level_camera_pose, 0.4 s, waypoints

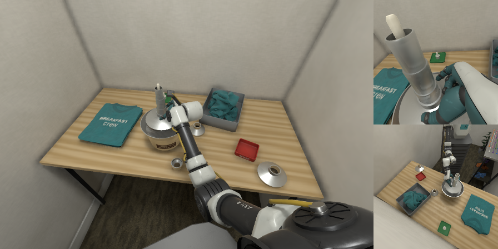R -110 531 601, -73 67 15, 21 1 98, 50, tips 15 2 124, 15 91 125, 6 44 74, -10 40 66, -21 39 59. Base. Head -23 46. Camera 750, 0 72 70, 100 0 0
R473633400427567515521501598050t500500500i500500500m500500500r500500500l500500500 B500500500 E500500

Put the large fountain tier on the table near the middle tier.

R471634400427567515521500598045t500502500i500497500r500500501
